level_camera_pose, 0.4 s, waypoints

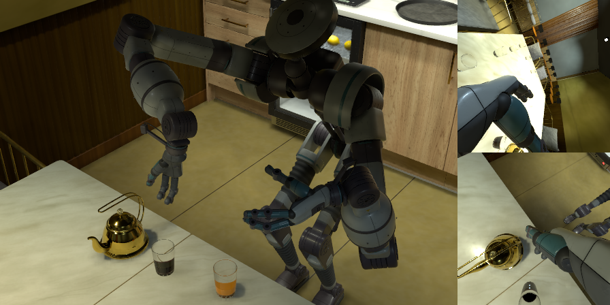R -233 1131 1502, -31 72 -62, 13 68 72, 0, tips 83 118 98, 33 101 130, 7 105 137. L 65 919 1245, -92 -11 38, 40 -38 84, 119, tips 21 13 152, 30 -130 154, 6 -130 154. Camera 2050, -1 54 84, 100 2 0
R442783625469572438513568572000t500500500i500500500m500500500 L516730561408489538540462584119t500500500i500500500m500500500

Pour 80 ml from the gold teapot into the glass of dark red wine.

R431781628457574448466540585000t500501500
